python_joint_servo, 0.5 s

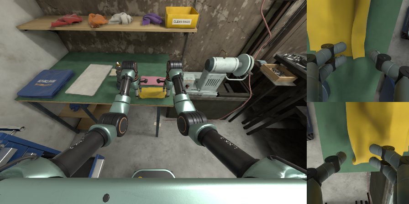R joints 48 -14 59 -5 -102 7, 651 -92 830, 8 9 -99, 100 2 8, 36, tips 0 -27 146, 12 26 147, -12 26 147. L joints 47 -13 62 -4 -104 9, 648 109 830, 8 -9 -99, -100 -4 -8, 36, tips 0 27 145, 12 -26 147, -12 -26 147. Torso joints 631. Base. Head 0 52. Camera 131 0 1385, 62 0 -79, 0 -100 0
right.servo_j([0.843, -0.248, 1.033, -0.090, -1.788, 0.128])
right.gripper.move(0.036)
right.move_thumb(0.000, -0.027, 0.146)
right.move_index(0.012, 0.026, 0.147)
right.move_middle(-0.012, 0.026, 0.147)
left.servo_j([0.821, -0.221, 1.079, -0.078, -1.809, 0.165])
left.gripper.move(0.036)
left.move_thumb(0.000, 0.027, 0.145)
left.move_index(0.012, -0.026, 0.147)
left.move_middle(-0.012, -0.026, 0.147)
torso.move(0.631)
base.move(0.000, 0.000, 0.000)
head.move(0.001, 0.900)

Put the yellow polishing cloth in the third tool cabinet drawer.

right.servo_j([0.852, -0.251, 0.996, -0.103, -1.774, 0.128])
right.gripper.move(0.025)
right.move_thumb(0.000, -0.022, 0.146)
right.move_index(0.012, 0.021, 0.147)
right.move_middle(-0.012, 0.021, 0.147)
left.servo_j([0.836, -0.223, 1.032, -0.091, -1.796, 0.169])
left.gripper.move(0.028)
left.move_thumb(0.000, 0.023, 0.145)
left.move_index(0.012, -0.023, 0.146)
left.move_middle(-0.012, -0.023, 0.146)
